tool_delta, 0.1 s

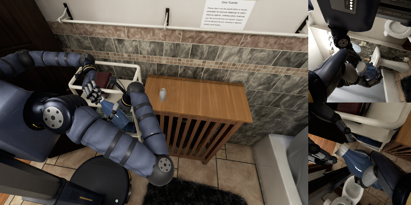R -228 627 386, -63 52 -58, -10 69 72, 28, tips 14 22 121, 20 67 123, 5 61 123, -12 69 121, -27 87 109. L -266 554 451, 60 61 -51, 22 50 84, 50, tips 15 -14 124, 21 -80 126, 4 -79 125, -13 -80 122, -27 -82 109. Camera 766, -2 79 61, 100 2 0

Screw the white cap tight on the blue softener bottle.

R502501501499504497485t507546482i500472491m500496498r500495499l499497501 L500500500500500500499t500500500m500500500r500500500l500500500
